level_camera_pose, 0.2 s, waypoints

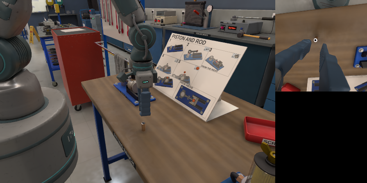R 11 337 552, 1 100 -1, -10 2 99, 28. Camera 417, -1 44 90, 100 3 0
R503584388501600499490502599028

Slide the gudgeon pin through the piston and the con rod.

R503587386500600500485500599028
